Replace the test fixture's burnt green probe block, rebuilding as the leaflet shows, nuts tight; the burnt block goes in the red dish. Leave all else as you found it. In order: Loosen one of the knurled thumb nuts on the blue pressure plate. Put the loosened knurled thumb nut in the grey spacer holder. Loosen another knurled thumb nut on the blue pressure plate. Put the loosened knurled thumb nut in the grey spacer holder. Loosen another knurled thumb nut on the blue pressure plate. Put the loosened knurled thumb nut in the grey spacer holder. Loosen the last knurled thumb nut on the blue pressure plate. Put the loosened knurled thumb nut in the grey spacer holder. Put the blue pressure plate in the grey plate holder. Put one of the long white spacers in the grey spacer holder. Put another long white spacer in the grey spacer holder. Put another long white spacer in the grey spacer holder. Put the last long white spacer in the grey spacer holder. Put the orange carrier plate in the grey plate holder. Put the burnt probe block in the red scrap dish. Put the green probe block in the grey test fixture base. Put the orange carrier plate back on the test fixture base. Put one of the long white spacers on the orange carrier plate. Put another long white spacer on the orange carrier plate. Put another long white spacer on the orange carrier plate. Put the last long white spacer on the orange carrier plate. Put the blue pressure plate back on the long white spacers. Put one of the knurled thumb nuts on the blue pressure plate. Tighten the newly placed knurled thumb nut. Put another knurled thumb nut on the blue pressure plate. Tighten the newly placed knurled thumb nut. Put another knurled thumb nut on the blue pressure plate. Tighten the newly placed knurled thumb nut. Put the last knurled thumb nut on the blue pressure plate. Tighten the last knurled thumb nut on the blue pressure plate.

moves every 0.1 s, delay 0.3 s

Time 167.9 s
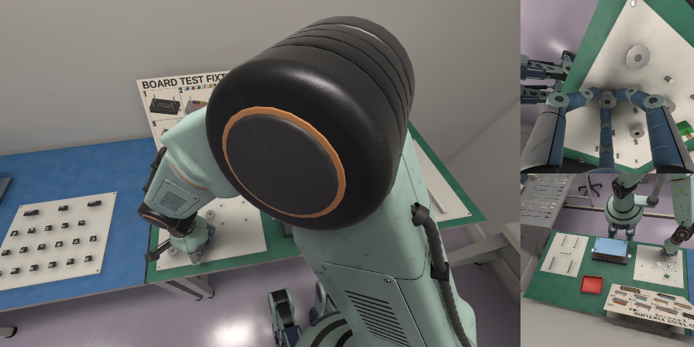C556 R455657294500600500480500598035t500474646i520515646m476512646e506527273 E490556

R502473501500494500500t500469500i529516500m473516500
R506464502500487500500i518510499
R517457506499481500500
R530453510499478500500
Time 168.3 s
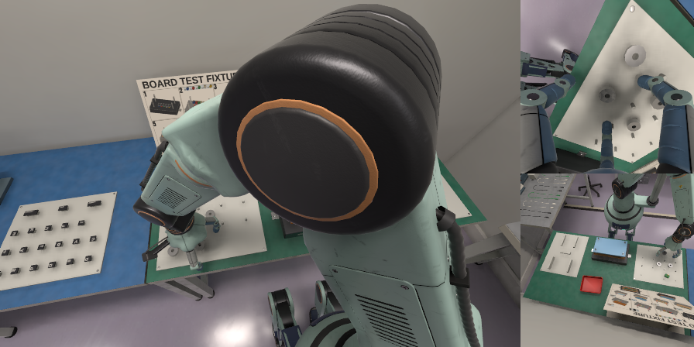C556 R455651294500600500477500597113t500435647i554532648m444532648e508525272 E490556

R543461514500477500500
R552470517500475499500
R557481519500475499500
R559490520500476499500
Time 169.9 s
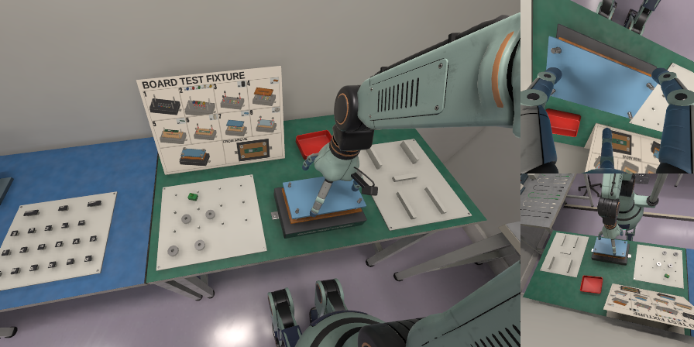C556 R544626322499600499400499492140t500421647i567539647m432539647e547508255 E490556

R501521500500500498500
R500513500
R500506500
hold
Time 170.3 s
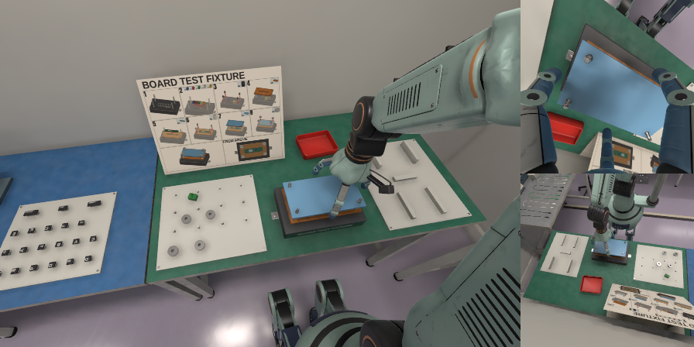C556 R551636324500600499401500484140t500421647i567539647m432539647e547511264 E490556

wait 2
Rt500504500i493496502m505497501
Ri486492504m513493504
Rt500504500i486492504m513493504
Rt500504500i488493502m511494502
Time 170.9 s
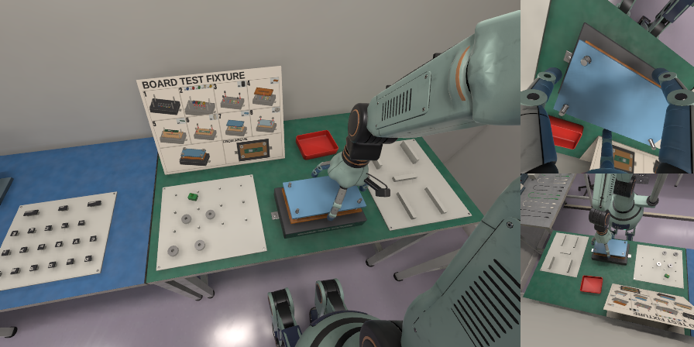C556 R551637324500600500401500484140t500422647i567539647m432539647e547511265 E490556

Ri486492502m515493503
Rt500503500i486493502m515494503
Rt500504500i486494502
Rt500505500
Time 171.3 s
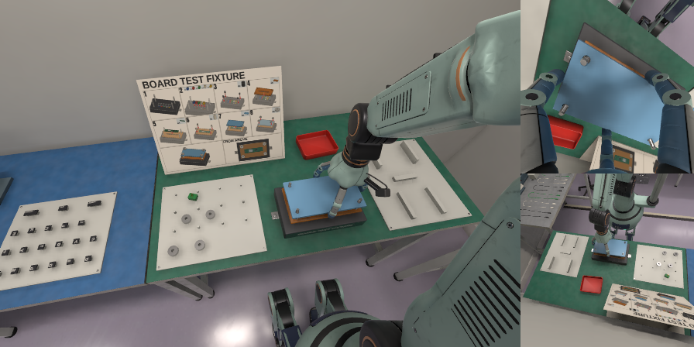C556 R551637324500600500401500484126t500427647i560533649m438534649e547511265 E490556

Rt500507500m514495502
Rt500509501
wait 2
R500498500t500501501
R500496501t500502502
R501493501t500503503
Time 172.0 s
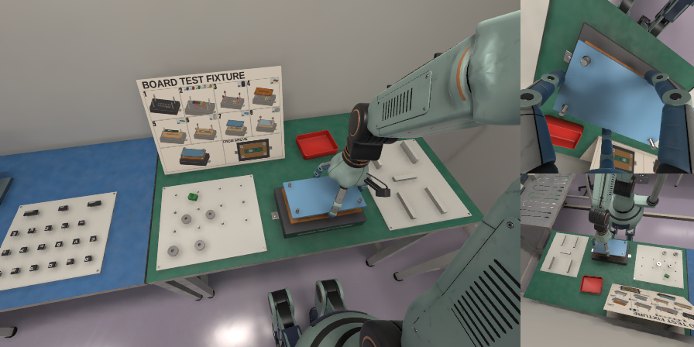C556 R551637324500600500401500484124t500428646i560534649m439534649e547511265 E490556

R501489500t500506503
R501484500t500508503
R501482501t500509501
R500489501
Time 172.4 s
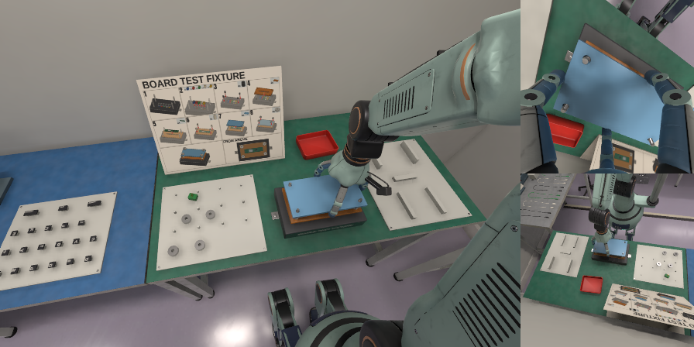C556 R551635324500600500401500484125t500427647i560533649m439534649e547511264 E490556

R500496500
hold
hold
R505487504
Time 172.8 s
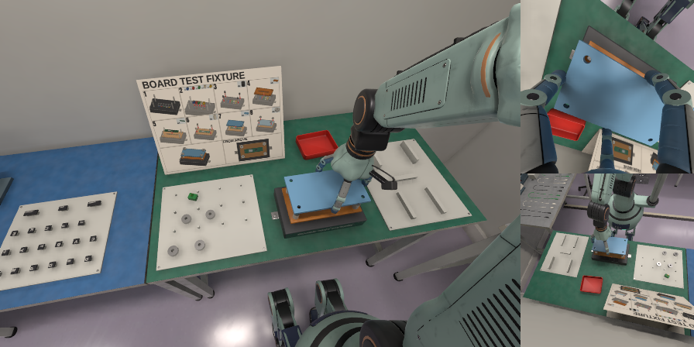C556 R551630324500600500401500484124t500428647i560534649m439534649e547509259 E490556

R513475509
R528478519
R541489529
R547497534
R548499535
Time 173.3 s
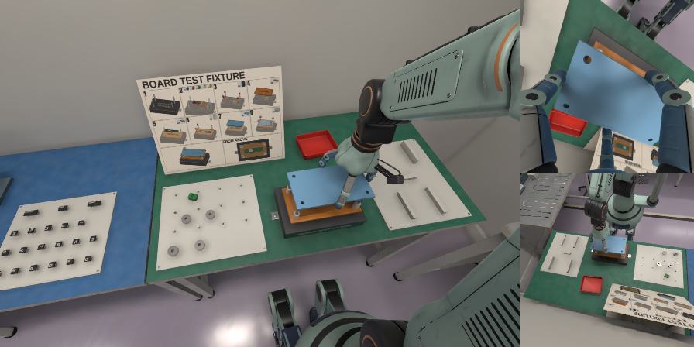C556 R554625326500600500401500484124t500428647i560534649m439535649e547509257 E490556

R550500535
R549501534
R548500534
R549500534
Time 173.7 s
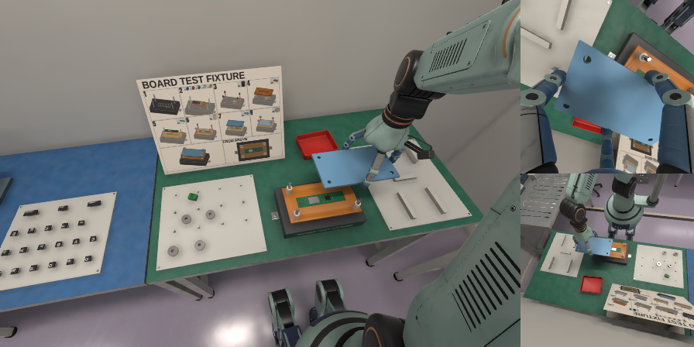C556 R573622339500600499401500484124t500428647i560534649m439535649e552513269 E490556

R550500534501500500500
R548501534
R548507534
R546515533
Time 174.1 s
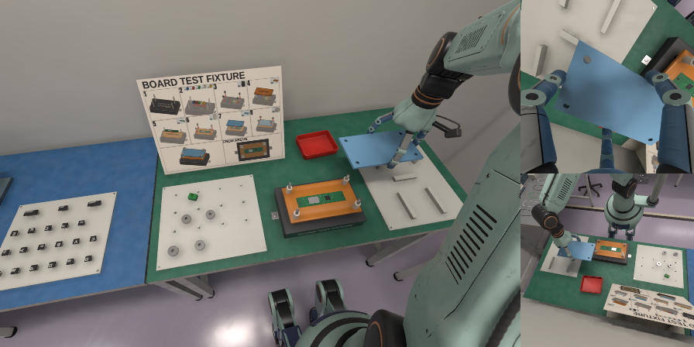C556 R598622355500600499401500484124t500428647i560534649m439535649e565524287 E490556

R538529527
R529541520
R517545512
R508543506
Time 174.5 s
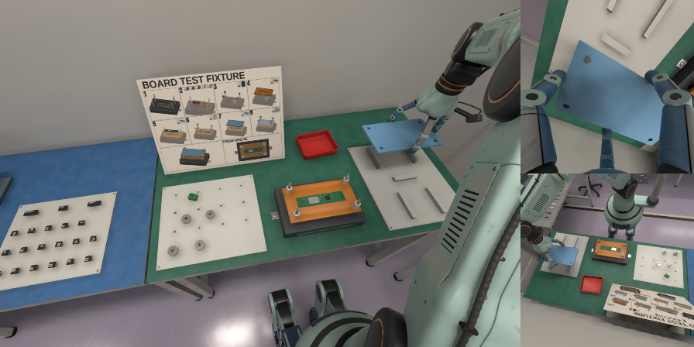C556 R618626369499600499401499484124t500428647i560534649m439535649e578540300 E490556

R502536502
R500528500
R499517500
R499509500
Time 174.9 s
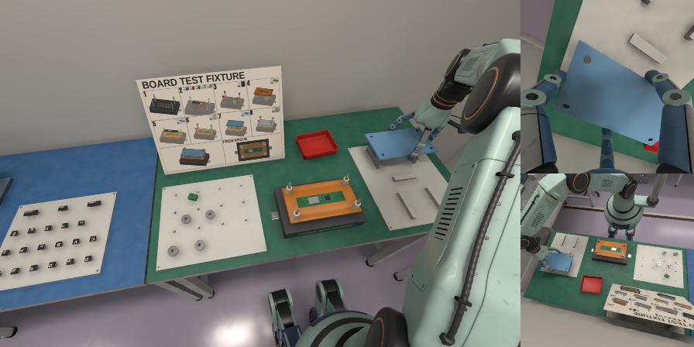C556 R625645374500600499401500484124t500428647i560534649m439535649e583550306 E490556

hold
hold
R500502500t500501500i489495502m510496502
Rt500501500i496498501m503499501
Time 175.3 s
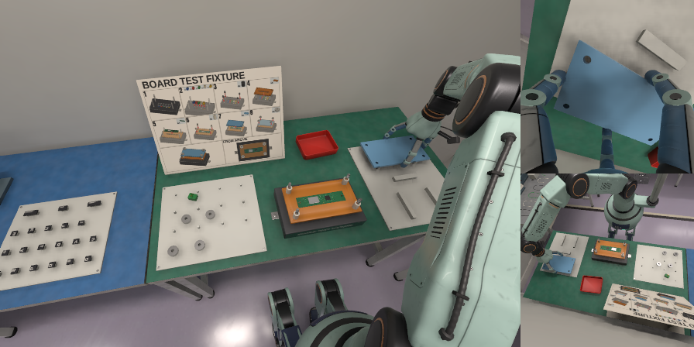C556 R625652374500600500401500484124t500429647i560534649m439535649e583552307 E490556

R500501500t500499500i501501500m499501500
Rt500499500i501501500m499501500
R500500500
R500496500
R500491500
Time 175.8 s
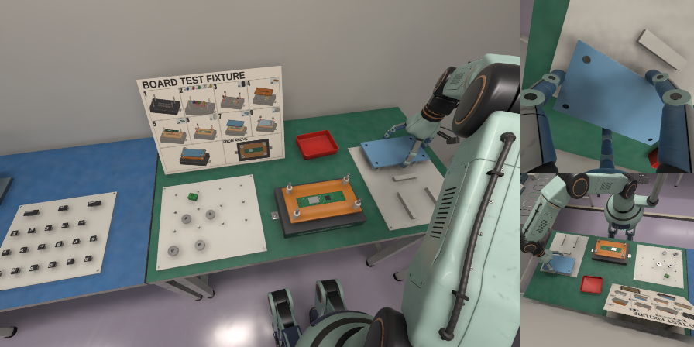C556 R625652374500600500401500484128t500427647i561534649m437535649e583552307 E490556

R500484500
R500480500
R500486500t500497500i500500499m500500499
Rt500498500i502502498m499501498
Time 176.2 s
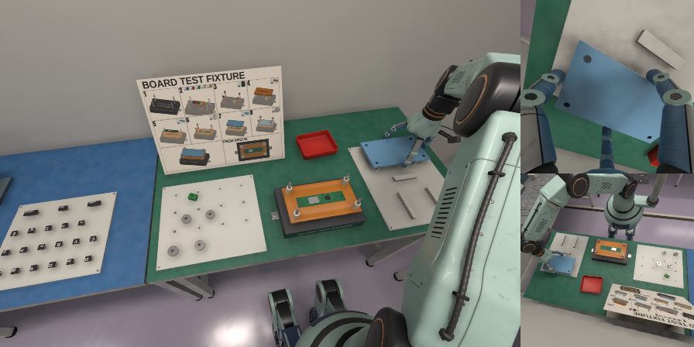C556 R625649374500600500401500484129t500426647i562535649m437536649e583550306 E490556

Ri503503498m498502498
Ri504503499
R499498500500501500500t500507500i497499499m502499499
R496485498500508500500t500514500i491495499m509495499
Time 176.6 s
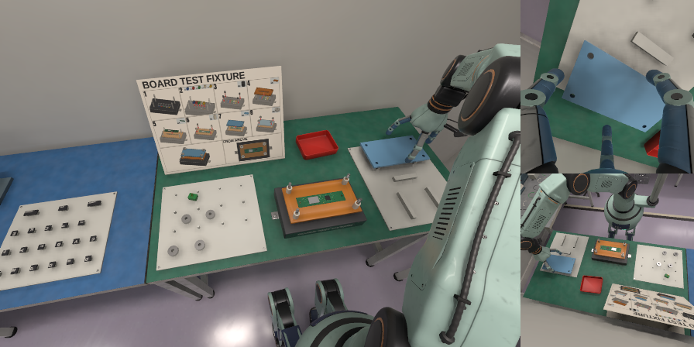C556 R625644374500600500401500484130t500424647i562535648m437536648e582549306 E490556

R491471494500517500500
R478465486500525500500t500508500i491494500m509495500
R465466478499531500500t500504500i490494500m510494500
R456474473499533500500t500504500i489494500m511494500
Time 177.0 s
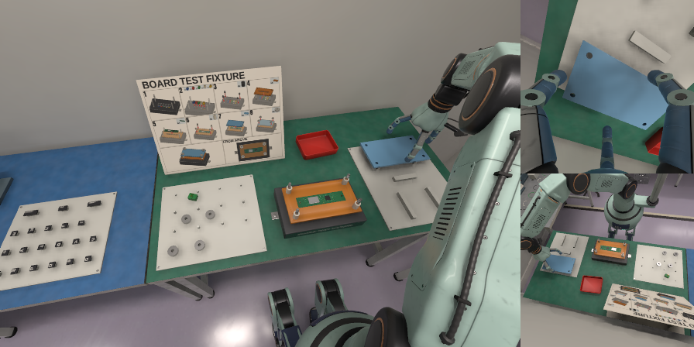C556 R623640373500600500400500492117t500434647i558534647m442534647e580545303 E490556

R450483470499534500500t500505500i490494500m510494500
R448491468499533500500t500507500i490494500m510494500
R447495467499533500500t500508500i490494500m510494500
R448498467499533501500t500508500i490494500m510494500
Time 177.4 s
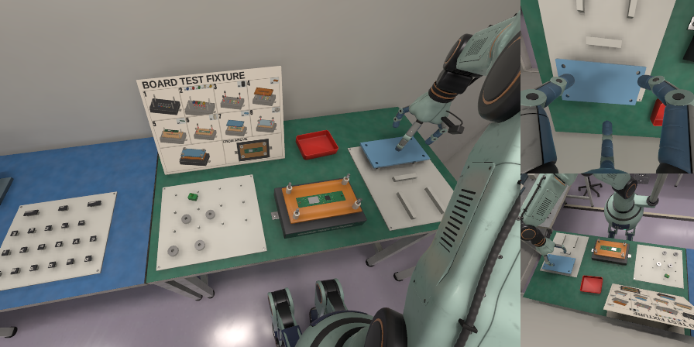C556 R610628365500600500405500532098t500440647i548528647m452528647e571532295 E490556

R448499467500533501500t500508500i489494500m511494500
R448500468500533500500t500511500i489494500m511494500
R449501469499532500500t500512500i489494500m511494500
R455507473499528501500t500512500i495497500m506497500
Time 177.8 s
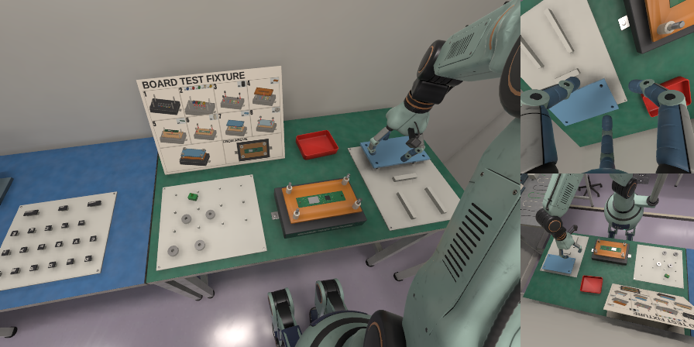C556 R588625352501600500433500574074t500449647i536521647m463521647e559519282 E490556

R466514479499521501500t500513500i495497500m505497500
R481521488499512501500t500513500m503498500
R494525496t500505498i492495497m508495497
R500523499t500504500i499499500m501499500
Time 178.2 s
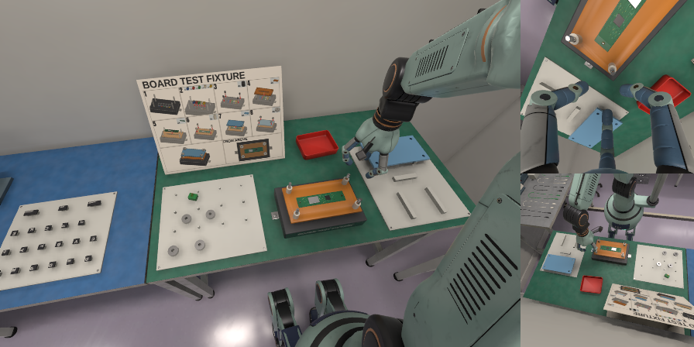C556 R564627338501600500477500597046t500464647i525514647m475514647e550513269 E490556

R500519500t500507498i492495497m508495497
R500514500t500502500i502502501m498501501
R500509500
R500505500t500498501
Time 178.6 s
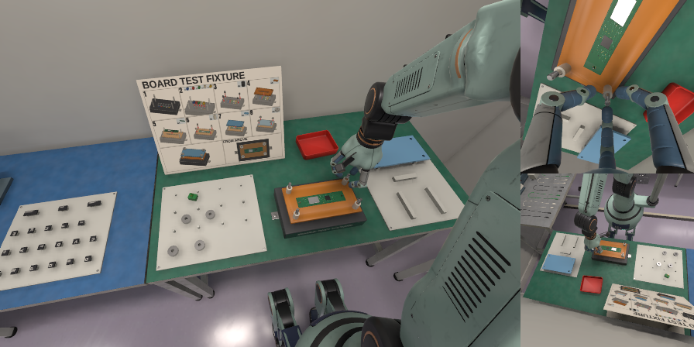C556 R561637336500600500484501599032t500473646i520511646m480511646e550515274 E490556

hold
hold
hold
Rt500511500i491494500m510495500
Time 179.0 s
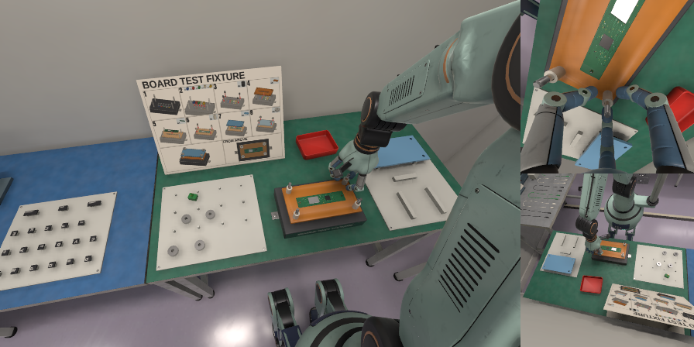C556 R561641336500600499484501599032t500475646i520512646m480512646e550516276 E490556

Rt500512500
Rt500512500i490494500m510494500
Rt500503499i496498498m504498498
Rt500506497i492496496m508495496
Rt500509494i488493492m513492492
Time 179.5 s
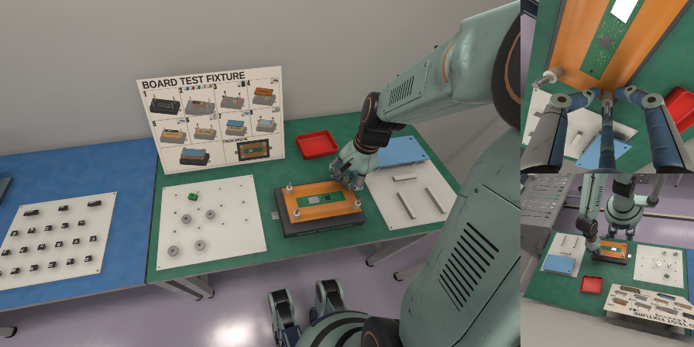C556 R561641336500600500484500599016t500485647i514508647m486508647e550516276 E490556

R500498500t500510494i487493492m513492492
R500493500t500510495i487493493
R500488500m513493492
R500484500
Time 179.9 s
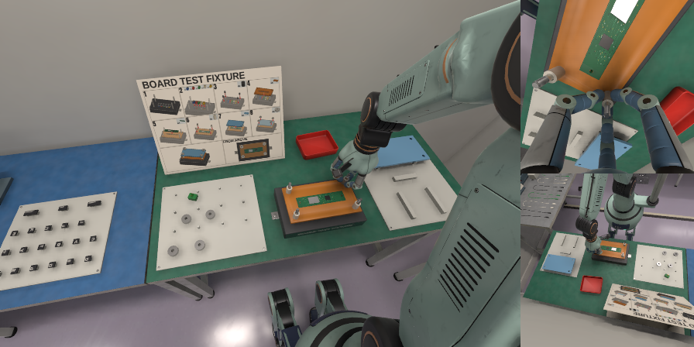C556 R561641336500600500484500599010t500487646i512507645m489507646e550516276 E490556

R500479500t500510495i487492493m514493492
R500474500i487492492m514492492
R491475498t500511495i486492492
R476480495
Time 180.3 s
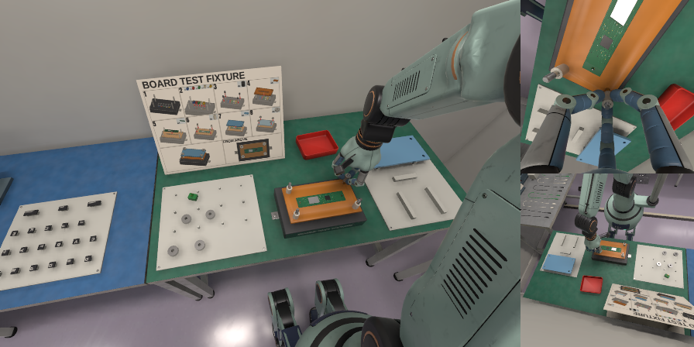C556 R561635336500600500484500599010t500487646i512507645m489506646e550514271 E490556

R461488492
R449495490
R445499489
R442500489
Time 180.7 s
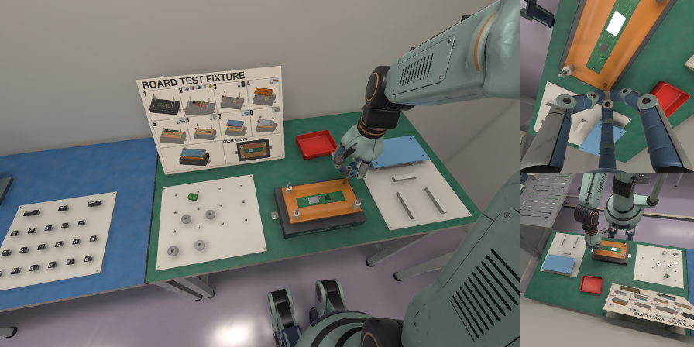C556 R556626335500600500484500599010t500487646i512506645m489507646e548511266 E490556

R442501488
R443501488
R443500489
R442500489500500501500
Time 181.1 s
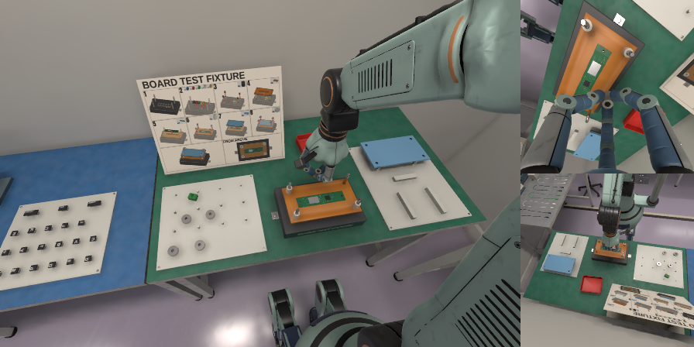C556 R530624330501600500484500599010t500487646i512506645m489507646e544510262 E490556

R441503489
R444507489
R447515490
R452529490
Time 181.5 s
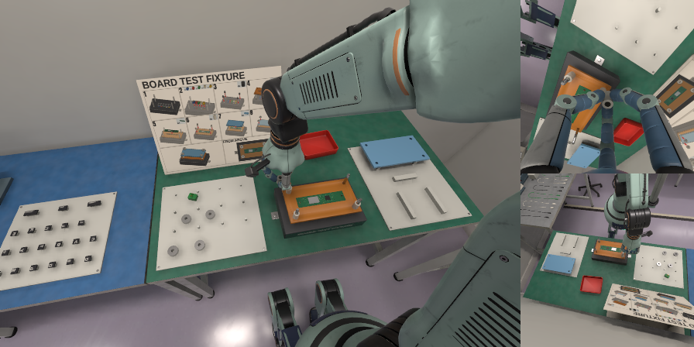C556 R508624326501600500484500599010t500487646i512506645m489507646e541511263 E490556

R463541492
R475550495
R486548497
R494541499
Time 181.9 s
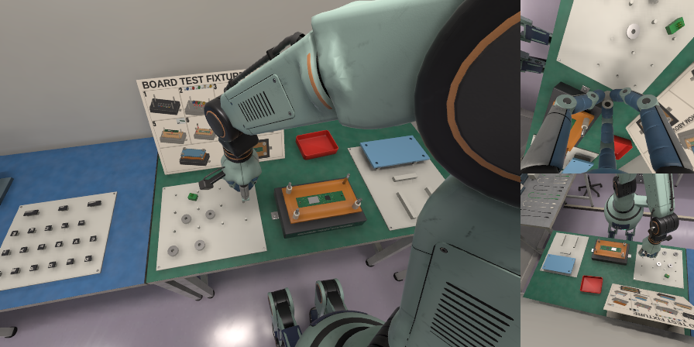C556 R483633321501600500484500599010t500487646i512506645m489507646e527517273 E490556

R498529500
R500518500
R500511500
R500506500
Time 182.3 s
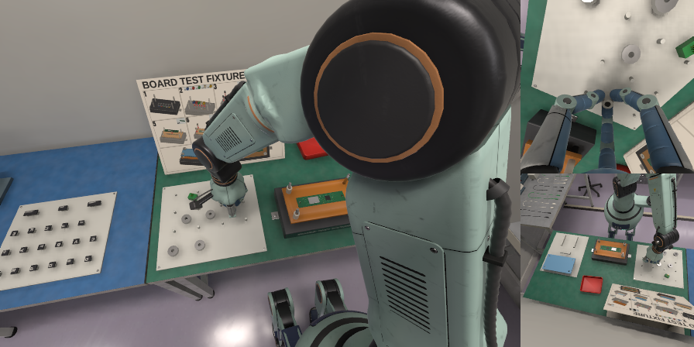C556 R477652320501600499484501599010t500487646i512506645m489507646e519525281 E490556

R500503500
hold
hold
R500501500500499500500t500508496i489495494m511493494
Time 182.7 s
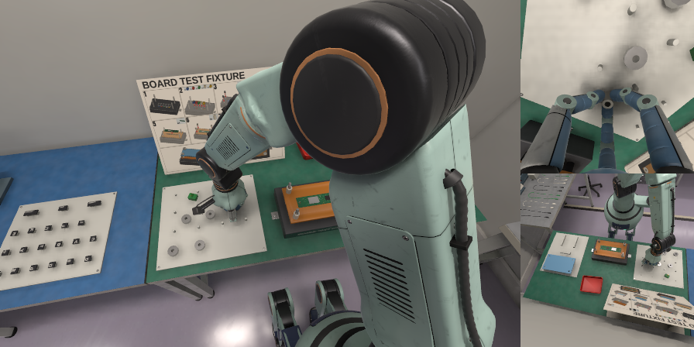C556 R477656320500600500484500599010t500487646i512506645m489507646e518526283 E490556

R500501500500498500500t500503498i496498498m504498498
R500500500500498500500t500499500i501500500m499501500
R500500500500498500500t500497500i503501500m497502500
R500499500500498500500t500495500i504502500m496502500
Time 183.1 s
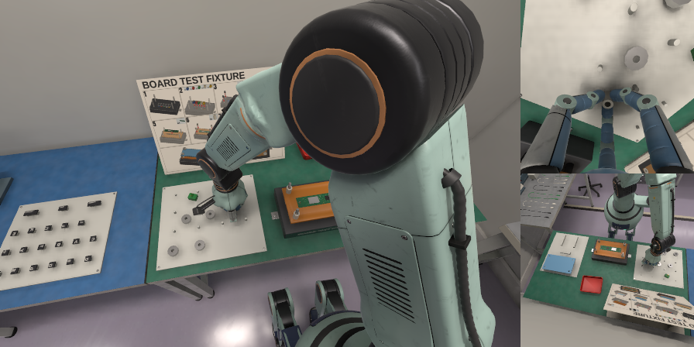C556 R477656320500600500483500599010t500487646i512507645m489507646e517526283 E490556

R500497500500498500500t500489500i509506500m491505500
R500487500i507505501
R501476500t500494501
R503464500m498501501
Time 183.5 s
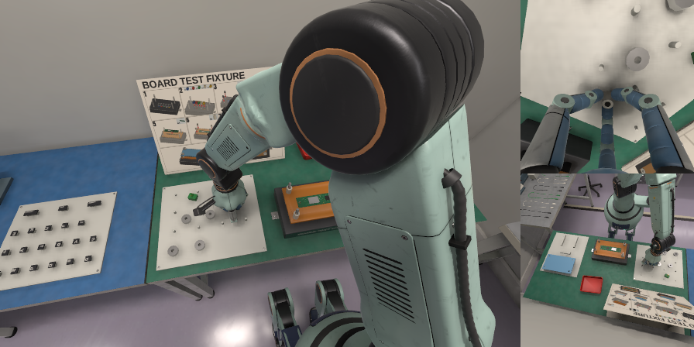C556 R477656320500600500480500598018t500483646i515508646m485509646e518526282 E490556

R507456500
R520452499
R533454499500501500500
R547466498
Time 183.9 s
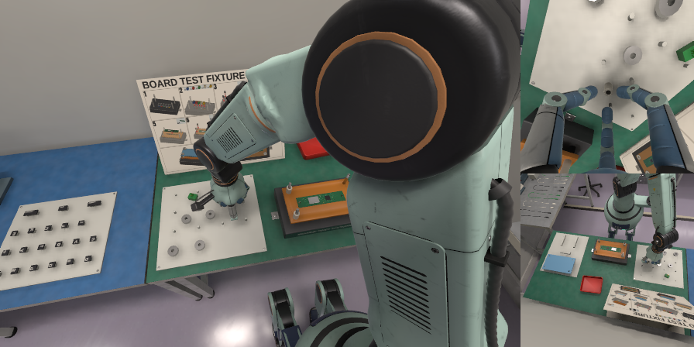C556 R478644320500600500479500598033t500475647i521512647m478512646e525519275 E490556

R557480498499501499500
R561492498499501499500
R563498498
R564500498500501499500
